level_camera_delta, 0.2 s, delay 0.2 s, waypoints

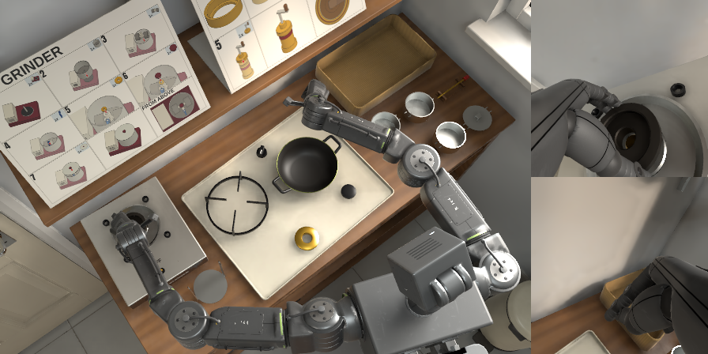R 107 1357 829, -27 92 30, 42 -17 89, 0, tips 8 45 99, 16 34 102, 5 37 56, -8 34 50, -17 34 45. L -409 1506 473, 13 98 17, 81 -1 -58, 73, tips 13 3 105, 20 -82 105, 5 -83 105, -9 -36 47, -18 -35 43. Base. Camera 1629, -1 92 38, 100 1 0

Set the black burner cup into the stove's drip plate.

R501500500501500501500t507505498i500503500m500499501r500501500l500500500 L501510501500500500485t502471500i499515501m500516499r501501500l500500500 B500500500
